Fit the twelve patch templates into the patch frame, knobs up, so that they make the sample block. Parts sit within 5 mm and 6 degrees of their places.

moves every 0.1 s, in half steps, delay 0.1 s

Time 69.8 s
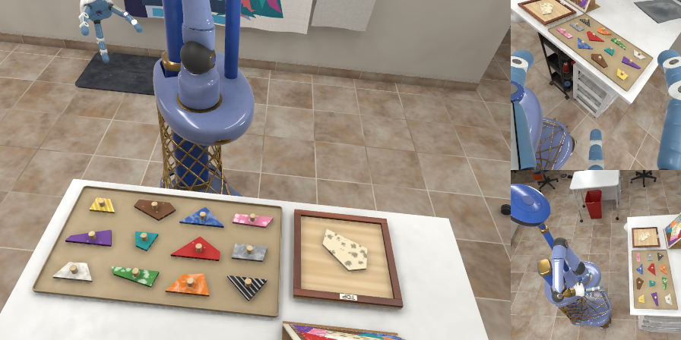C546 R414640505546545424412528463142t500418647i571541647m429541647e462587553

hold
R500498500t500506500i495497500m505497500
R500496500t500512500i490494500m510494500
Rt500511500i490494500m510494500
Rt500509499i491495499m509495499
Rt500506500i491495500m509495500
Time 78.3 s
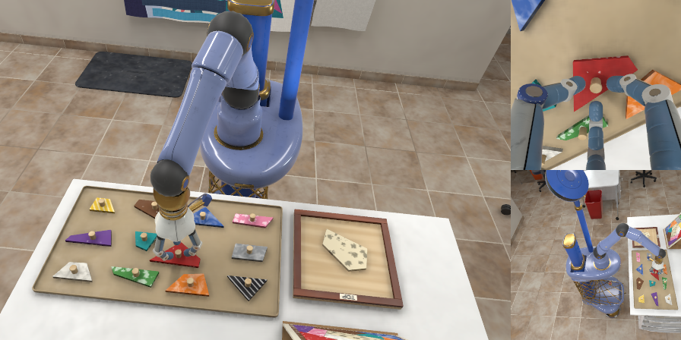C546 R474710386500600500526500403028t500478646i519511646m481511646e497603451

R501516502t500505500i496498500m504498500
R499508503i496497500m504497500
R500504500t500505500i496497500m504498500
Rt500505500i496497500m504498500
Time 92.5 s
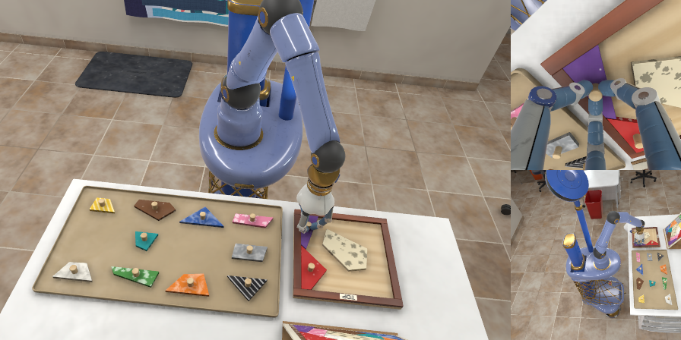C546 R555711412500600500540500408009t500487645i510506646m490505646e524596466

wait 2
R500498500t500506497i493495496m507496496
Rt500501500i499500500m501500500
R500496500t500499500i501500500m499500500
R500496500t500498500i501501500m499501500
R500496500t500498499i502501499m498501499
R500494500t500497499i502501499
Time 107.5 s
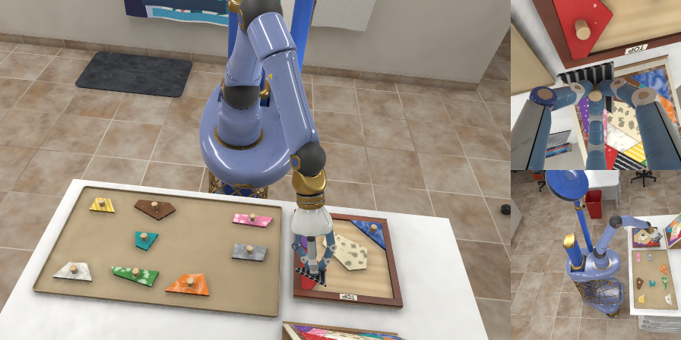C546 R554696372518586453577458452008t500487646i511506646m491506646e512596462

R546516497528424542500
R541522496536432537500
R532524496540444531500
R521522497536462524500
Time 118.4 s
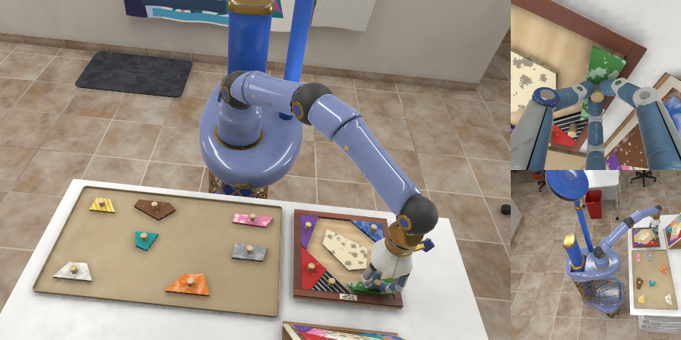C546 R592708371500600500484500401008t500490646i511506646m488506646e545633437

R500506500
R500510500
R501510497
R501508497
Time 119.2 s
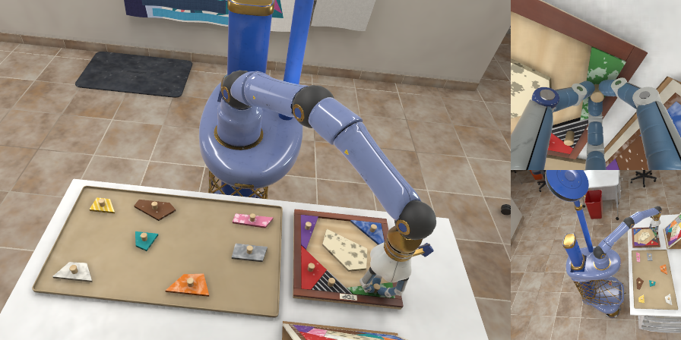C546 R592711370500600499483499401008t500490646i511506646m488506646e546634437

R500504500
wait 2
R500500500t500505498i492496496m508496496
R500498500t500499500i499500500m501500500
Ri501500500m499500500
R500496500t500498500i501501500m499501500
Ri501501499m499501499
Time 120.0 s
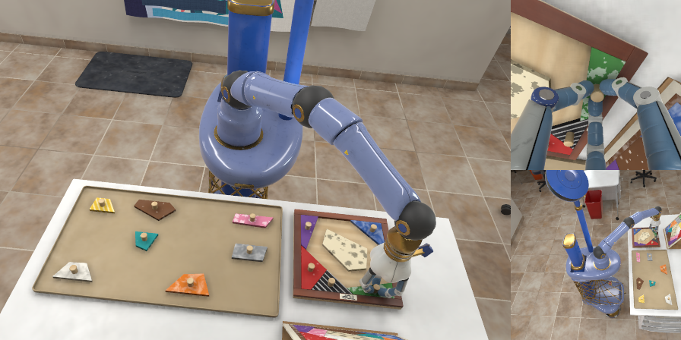C546 R592712370500600499483499401011t500488646i513507646m487506647e546635437

R500494500t500498499i502501499m498501499
R500478500t500490500i508505500m492505500
R496462500499500498500t500488501i510506501m491506501
R485456501489500492500t500490501i508505501m493505501
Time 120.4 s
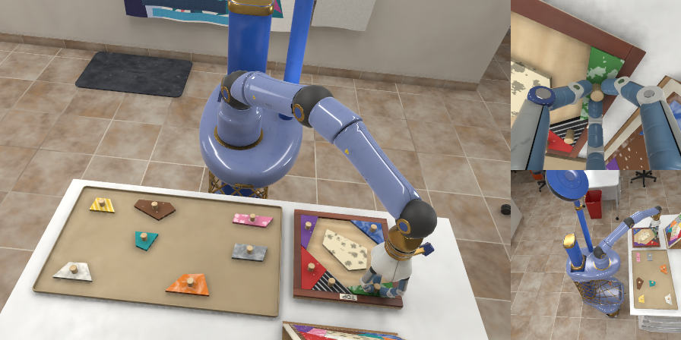C546 R593709370500600499483499401018t500485645i515509645m485508646e546634437

R467456502476502486500i503502501
R438460507466504480500t500498500
R411466508460506476500
R387474510456508478500
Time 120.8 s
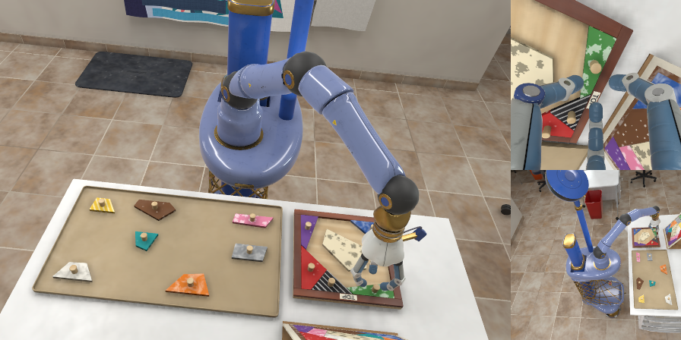C546 R586701370510598483481485403035t500475646i522513647m478513647e537615446

R370482512457508485500
R364490511468510492500
R363498509479512500500
R364502506490512508500
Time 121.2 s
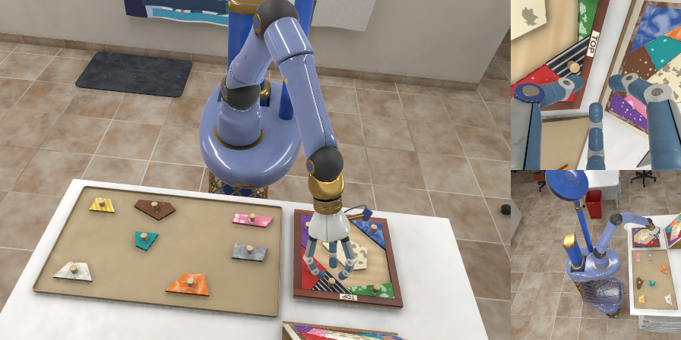C546 R559696371519586454471460413035t500474646i522513647m478513647e519597462

R366500505499512510500
R367500502501512511500
R367500502501514511500
R366500505501514511500
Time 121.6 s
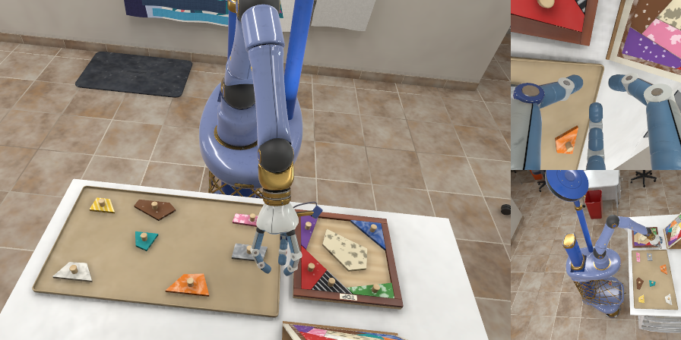C546 R529696371510585448466454418035t500474646i522513647m478513647e510593468

R366500505500512512500
R366500505500512512500
R365500503502514512500
R365500503502514512500
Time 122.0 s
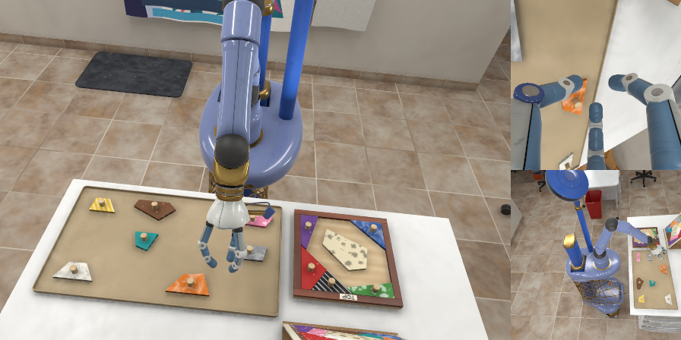C546 R500696372499585447462451421035t500474646i522513647m478513647e502592469

R368500504501514511500
R366500505501514511500
R365500503503514510500
R367500502508512507500
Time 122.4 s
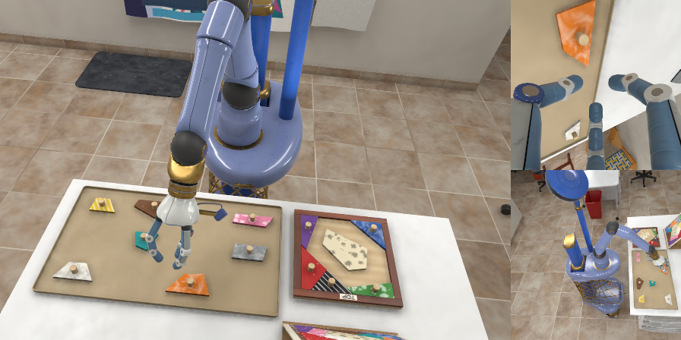C546 R470696372487585449458449425035t500474646i522513647m478513647e495594467

R365502503516512505500e445526471
R362508503528512496500e434542454
R363514500539512488500e424566432
R378528498546510479500e415594416
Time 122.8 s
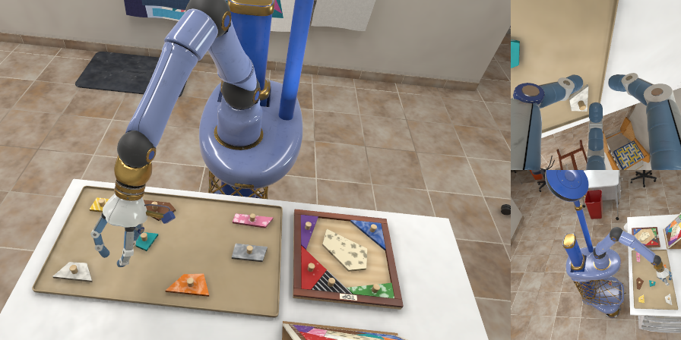C546 R440697373482591462452458423035t500474646i522513647m478513647e483600461

R401540498547508477500e411620412
R428540498537506480500e426620427
R456532499525504484500
R481516499514502492500
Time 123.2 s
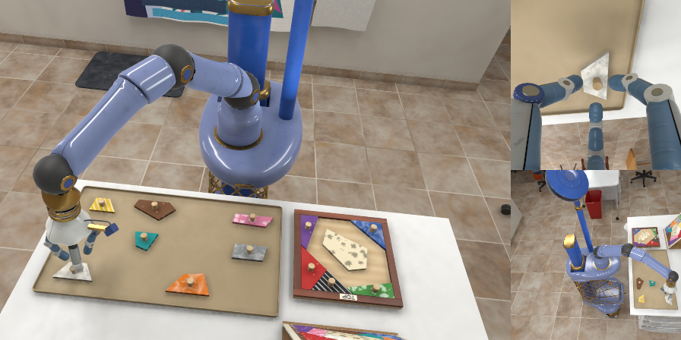C546 R418704373496600494444493417036t500474646i522513647m478513647e465623443

hold
hold
hold
hold
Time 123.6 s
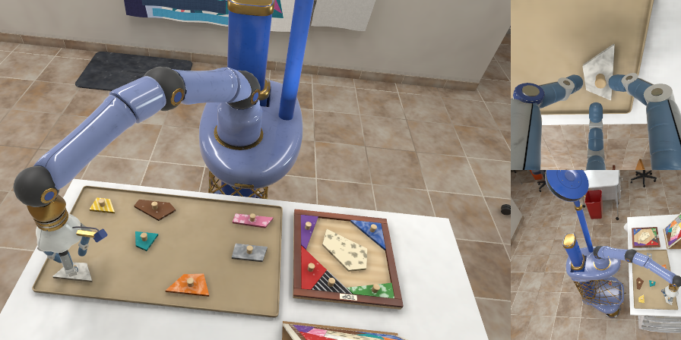C546 R416706373500600500443500418036t500474646i522513647m478513647e461631440

hold
hold
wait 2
R500514496t500505500i495497500m505497500
R500526491499500498500
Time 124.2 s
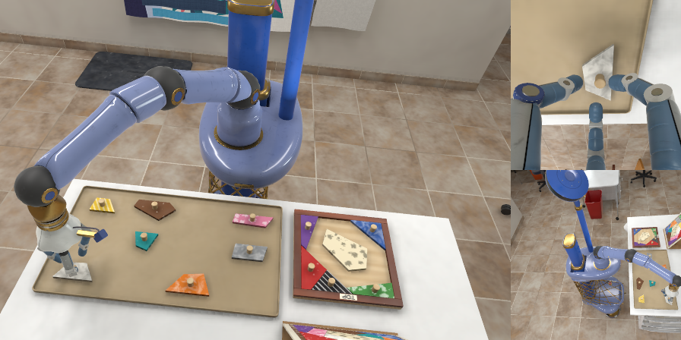C546 R416706373500600500443500418036t500474646i522513647m478513647e462631440

R500530491t500505500i495497500
R498522496t500505500i495497500m505497500
R500514500t500505500i495497500m505497500
R500508500t500505500i495497500m505497500
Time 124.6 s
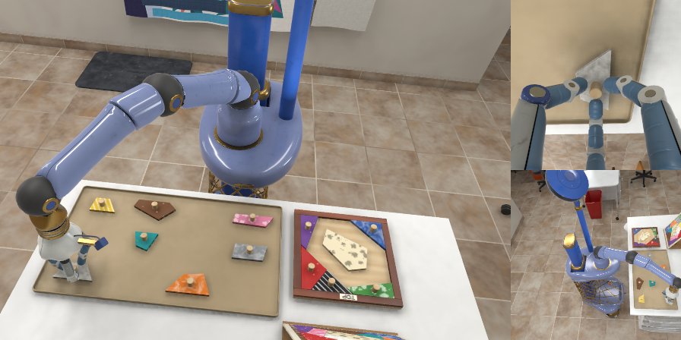C546 R416712372500600500443500418024t500480646i517510647m483510647e461634438

R500504500t500505500i495497499m505497499
R500504500t500505500i495497499m505497499
Rt500505500
Rt500502499i496498498m504498498
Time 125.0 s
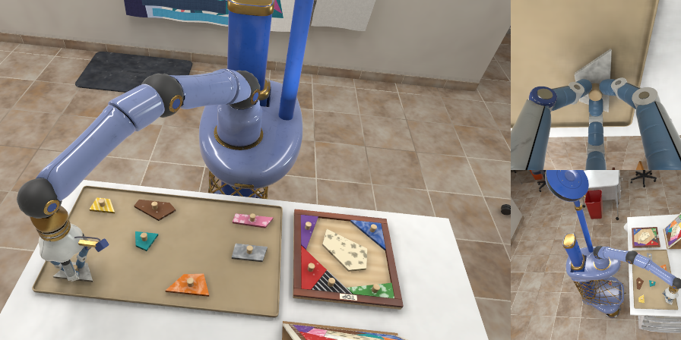C546 R416713372500600500443500418012t500486647i512507647m488507647e460635438

Rt500507496i490494494m510494494
Rt500511493i484491490m515491490
Rt500512493i484491490m516491490
Rm515491491
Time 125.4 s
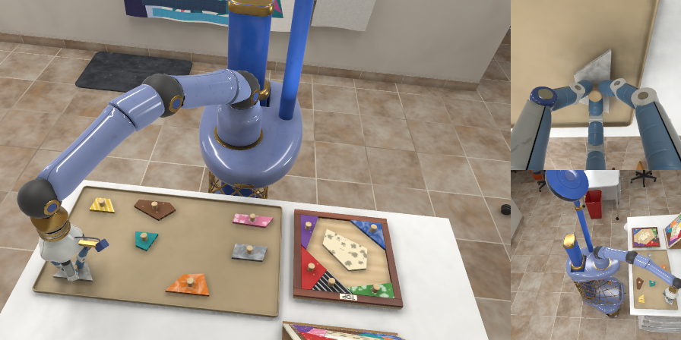C546 R416713372500600500443500418009t500487646i510506646m489506646e460635438

R500488500
R500470500
R507458501493498504500
R522456502483492511500
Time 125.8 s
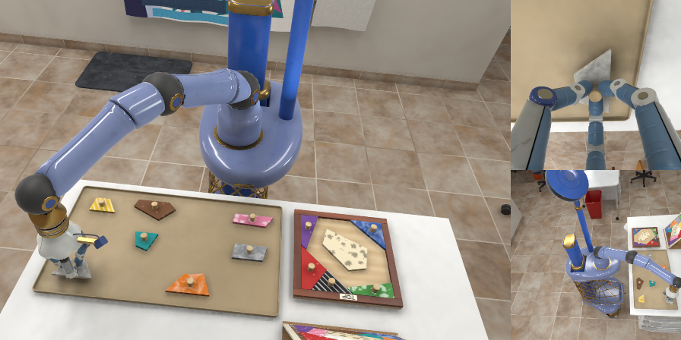C546 R416709372500600499443499418009t500487646i510506646m489506646e461634439

R545454507475482521500
R573454512467470527500
R598460517462458530500
R620472519463450532500
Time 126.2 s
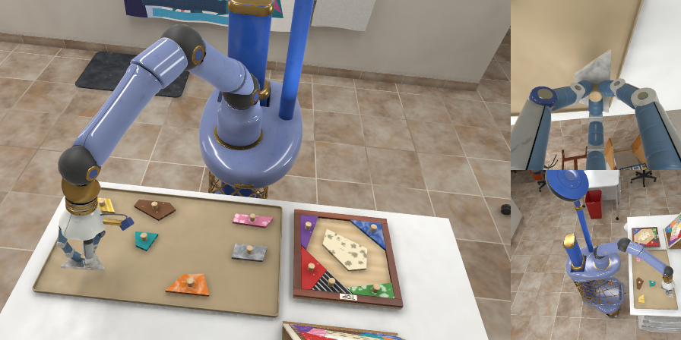C546 R427700373486596476460473412009t500487646i510506646m489506646e472611450

R630484517471448530500
R630492517486448524500
R629498516496448518500
R628500512503448514500
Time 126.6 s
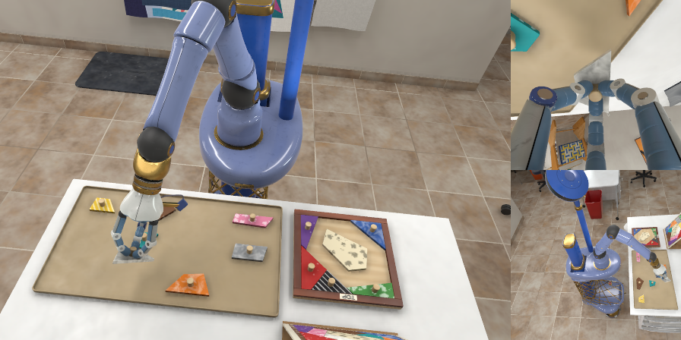C546 R455696376481586452503452412009t500487646i510506646m489506646e487595467

R628502512507448512500
R629502514507448512500
R629502514507448512500
R628500512505448513500
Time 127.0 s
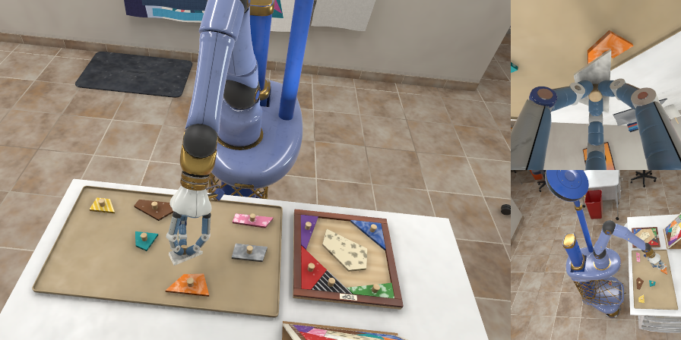C546 R483696379491586449542457420009t500487646i510506646m489506646e495591474

R628502512504448511500
R628502512502446512500
R628502512501446511500
R628500512500448512500
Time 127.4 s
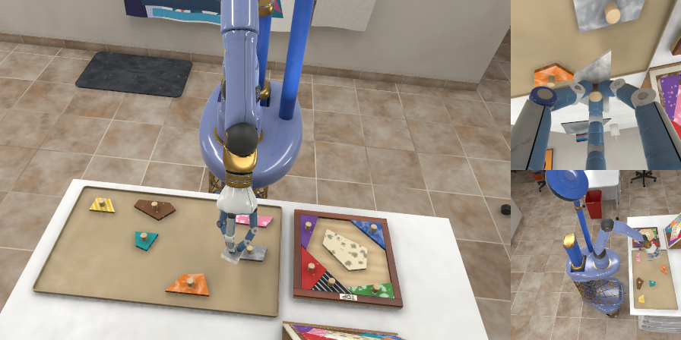C546 R511696383502586450574465443009t500487646i510506646m489506646e500590476

R627500510501448511500
R627502510504446511500
R627506510512446514500
R630512508527446520500
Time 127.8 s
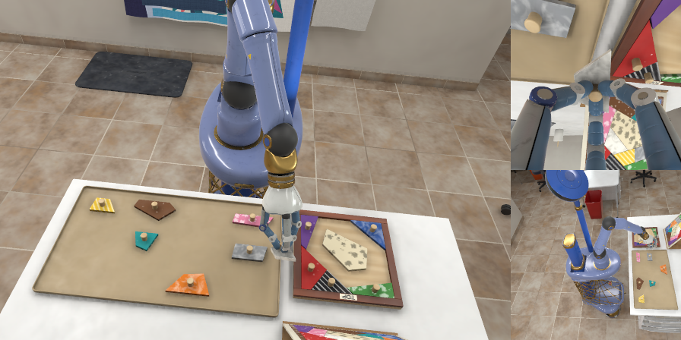C546 R539696386513588455594474476009t500487646i510506646m489506646e504590474

R619516505539452524500
R599520502543458524500
R574520503541468521500
R548520501535480517500
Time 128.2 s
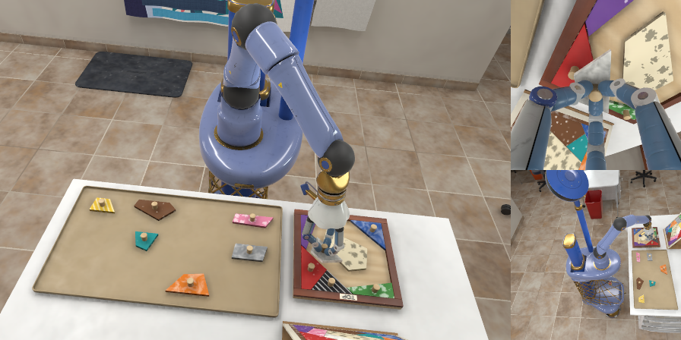C546 R563700388507599485600493506009t500487646i510506646m489506646e509600455

R525524500523490513500i486490491m514492492
R509530500
R500526500
R498512501
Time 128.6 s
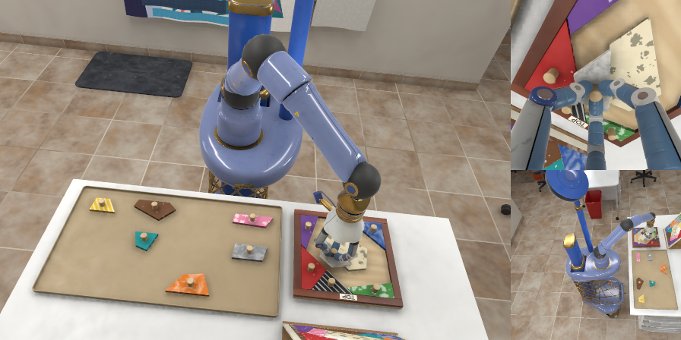C546 R568706389500600500599500513009t500487646i510506646m489506646e516610443

hold
R500498500500500500500
hold
hold
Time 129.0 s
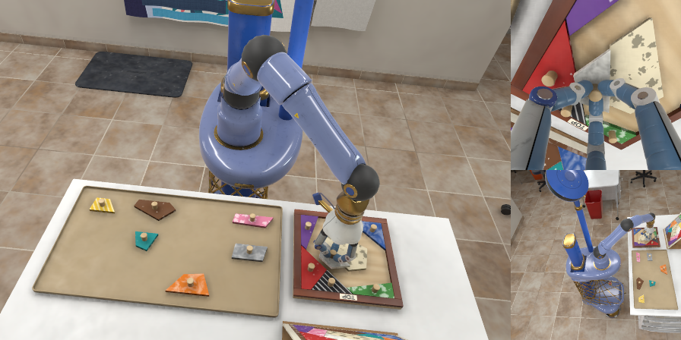C546 R568707389500600500599500513009t500487646i510506646m490506646e516610443

R498502501502500499500
R496506500504502500500
R496510500506504499500
R499510498
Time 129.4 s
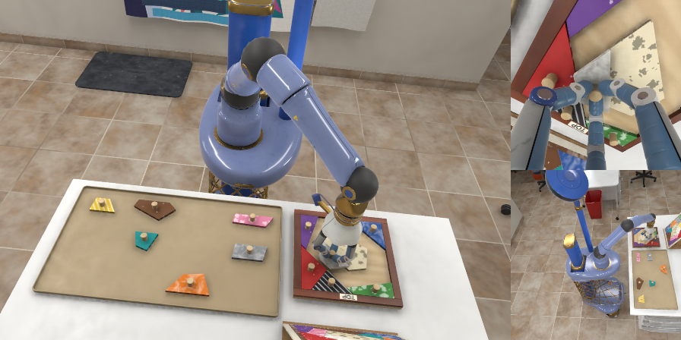C546 R567708389500600502599499512009t500487646i510506646m490506646e516611442

R500508500
R501510502
R500510500
R504506498
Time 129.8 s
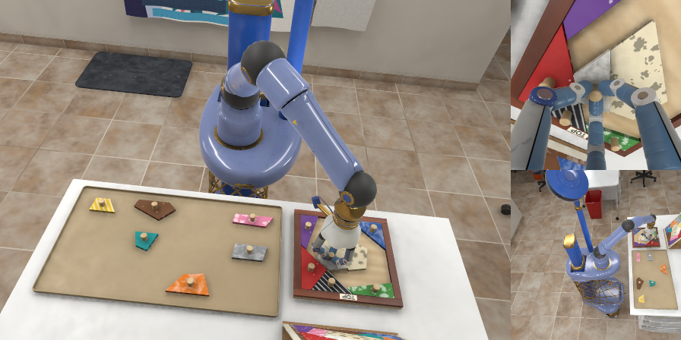C546 R567710389501600503599499511009t500487646i510506646m490506646e516612441

R505504497
R504506498
R500506500
hold
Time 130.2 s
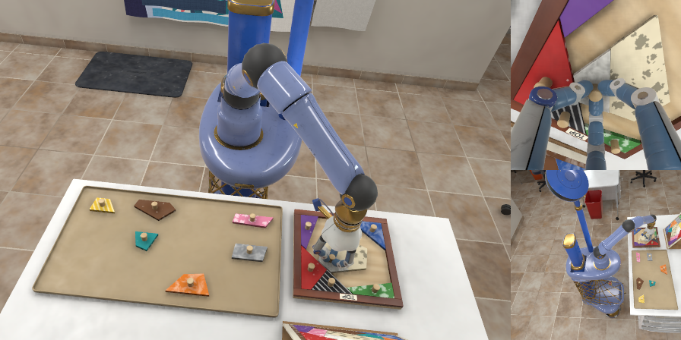C546 R568711389501600503599499511009t500487646i510506646m490506646e516613440

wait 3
R498502501t500512494i485491491m513491492
hold
hold
R498500501t500508496i490494494m509494495
Rt500502499i498499499m502499499
R500498500t500499500i501500500m499500500
R500498500t500498500i501500500m499501500
R500496500t500498500i502501500m499501500
R500492500t500498500m498501500
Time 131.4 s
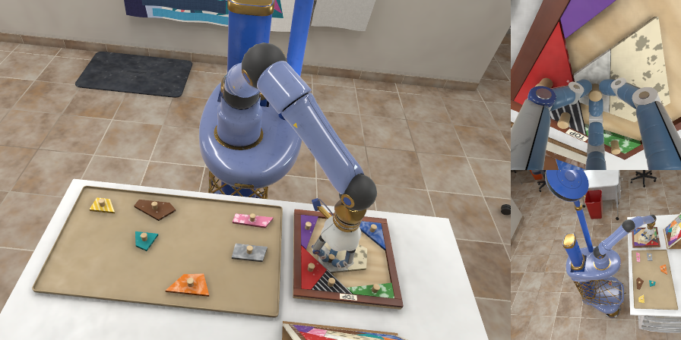C546 R568711389501600503599499511012t500485646i512507647m488507646e516613440

R500478500t500493500i507504500m494503500
R497462499497500499500t500490500i510506500m491505500
R486456499488500495500
R467458498476500490500
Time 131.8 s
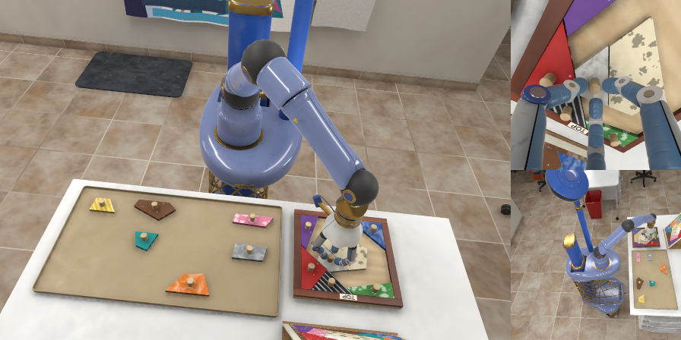C546 R568707389501600502599499511024t500479646i517509646m483510646e515611442

R441462492465502485500m497502500
R414466485456502483500
R391474480451504486500
R376484477453506494500
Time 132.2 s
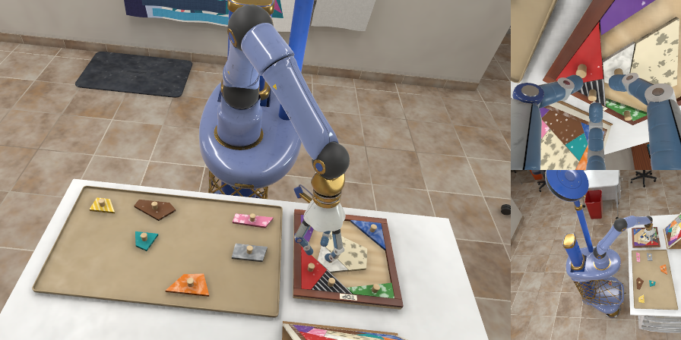C546 R559699386510598482599492511035t500474646i522513646m478513646e506598457

R371490473467506502500
R369494469482506508500
R368500467493508513500
R369504469506508515500
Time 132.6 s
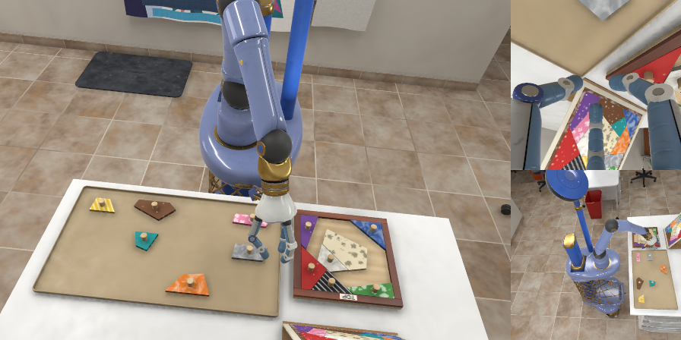C546 R528696379511588453599493509036t500474646i523513646m478513646e499592470

R370510466524508514500
R372518463538508511500e431546433
R385532465549506507500
R402544471551504502500
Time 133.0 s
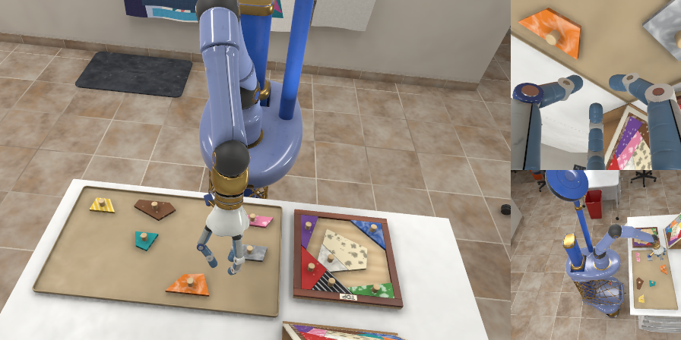C546 R500698371500594466600501504036t500474646i523513646m477513646e488598462

R432542480543502499500
R458532486531502499500
R483516493518502499500
R495506498
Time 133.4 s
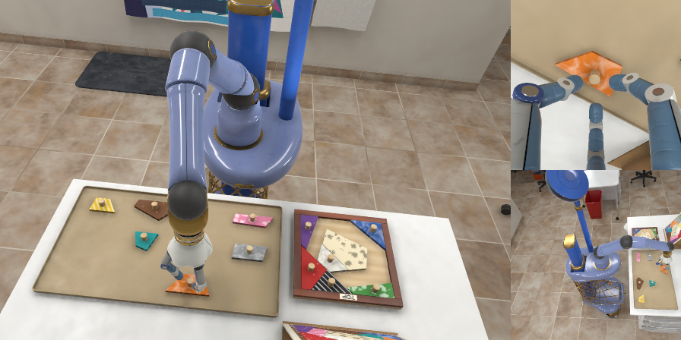C546 R484707367500600498600500503036t500474646i523513646m477513646e478613445

hold
hold
hold
hold
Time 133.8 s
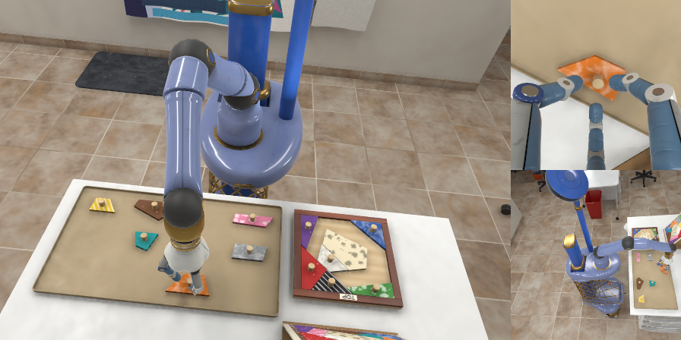C546 R483707367500600501600500502036t500474646i523513646m477513646e478615443

R502510504t500504500i496498500m503498500
R503520505498500501500
R502522504t500504500i496498500m503498500
R501520502t500504500i496498500m503498500
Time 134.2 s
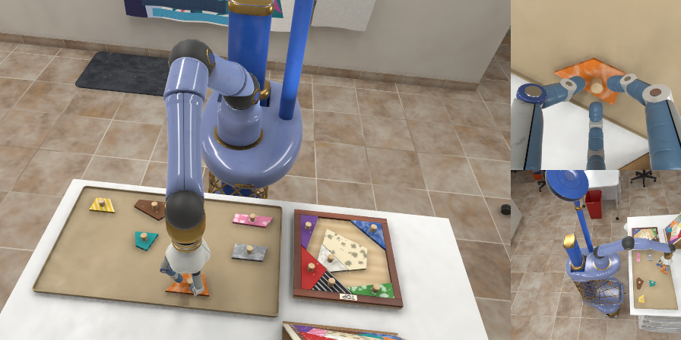C546 R484710368500600500600500502030t500478646i520511647m480512646e478615443

R501514502t500504500i496498500m503498500
R500508500t500504500i496497500m503498500
R500504500t500504500i496497500m504498500
R500504500t500504500i496497500
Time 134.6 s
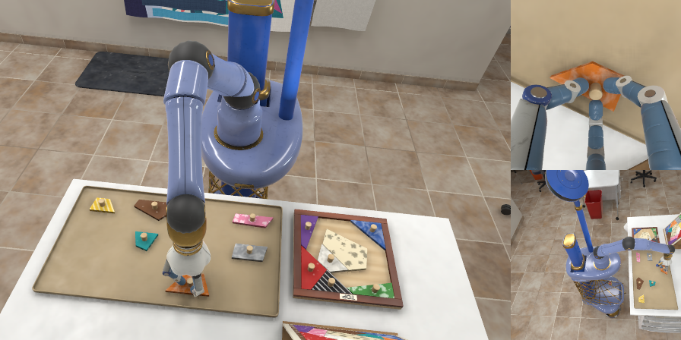C546 R484713368500600500600500502021t500482646i516509647m483510646e477616442

Rt500504500i496498500m504498500
Rt500504500i495498500m504498500
Rt500504500i496498500m504498500
Rt500499500m504498500
